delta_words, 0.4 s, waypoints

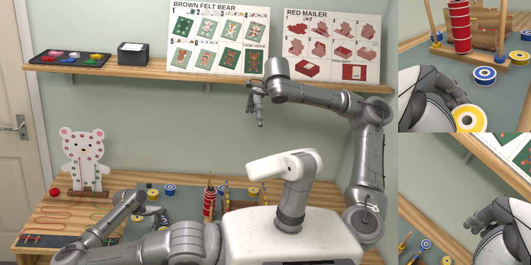R 237 496 1126, 0 100 0, -11 0 99, 104, tips 9 -10 133, 25 112 135, 7 113 135, -11 113 131. L -77 1014 1047, 36 88 -30, -64 0 -77, 49, tips 13 -17 134, 26 -83 135, 7 -83 135, -11 -43 70. Base. Camera 1058, 3 46 89, 100 -7 0

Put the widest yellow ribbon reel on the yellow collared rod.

R right 0 tipaway 0 L right 12 up 59 away 16 close 16t501487499i499508499m500507499r500500496 B500500500
